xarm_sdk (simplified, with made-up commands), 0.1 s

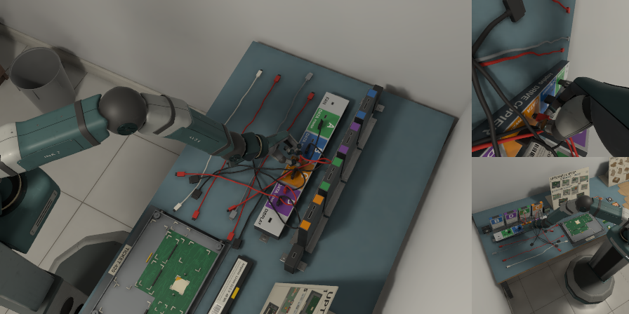R 496 -579 62, -9 -77 -63, 99 -4 -9, 1, tips 15 35 124, 16 57 125, 7 45 62. Base. Camera -152 -756 1431, 39 23 -89, 37 -93 -7
arm.set_servo_cartesian([496.2, -579.5, 61.8, -171.4, 50.8, 94.1])
arm.set_gripper_position(11)
arm.move_thumb(15.2, 35.1, 123.7)
arm.move_index(15.8, 57.4, 125.3)
arm.move_middle(6.8, 45.3, 62.4)
base.move(0.0, 0.0, 0.0)

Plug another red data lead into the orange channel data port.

arm.set_servo_cartesian([496.3, -578.4, 61.5, -171.7, 50.1, 93.4])
arm.set_gripper_position(2)
arm.move_thumb(19.5, 61.4, 112.0)
arm.move_index(22.0, 30.1, 112.1)
arm.move_middle(6.7, 45.3, 62.4)
base.move(0.2, 0.0, 0.0)
